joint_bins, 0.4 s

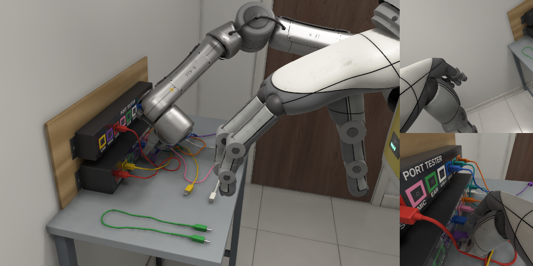R joints 103 29 -121 69 -101 81 -5, 752 -203 52, 56 -14 -82, -20 -98 2, 5, tips 16 35 135, 18 64 136, 7 48 68, -11 47 60. L joints 100 109 -66 109 -77 82 -154, 463 403 396, 0 0 -100, -100 0 0, 104, tips 9 10 133, 25 -112 135, 6 -113 135, -11 -113 131. Torso joints 674. Base. Camera 535 696 585, 6 -89 -46, -100 -8 4

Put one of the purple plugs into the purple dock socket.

126 123 127 119 128 132 122 0 128 133 126 129 123 125 128 128 128 128 128 128 128 128 128 127 128 128 128 255 128 128 128 128 128 128 128 128 128 128 128 128 128 128 128 128
